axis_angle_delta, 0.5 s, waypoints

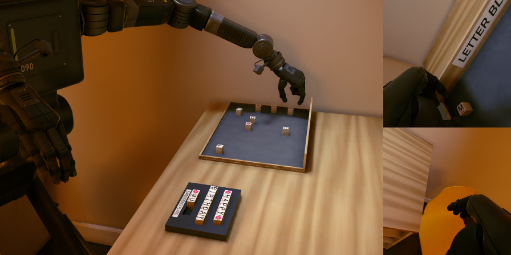R 412 -249 245, 0 0 -100, 100 0 0, 96, tips 15 -12 123, 21 106 124, 4 106 125, -13 107 122, -28 104 102. L 427 752 60, -5 30 -95, -99 -15 0, 22, tips 15 -21 124, 15 -72 125, 6 -44 74, -10 -40 66, -22 -39 60. Base. Camera 1027 -663 619, -54 74 -41, 81 59 0

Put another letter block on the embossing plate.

right position: 0.0 0.0 0.0
left position: -0.2 0.0 -1.8; rotation: 0.08 -0.57 0.81 0.6; gripper: 1.5; thumb: 0.0 -0.5 0.0; index: 0.0 0.4 0.0; middle: 0.0 0.0 0.0; ring: 0.0 0.0 0.0; little: 0.0 0.0 0.0
base: 0.0 0.0 0.0
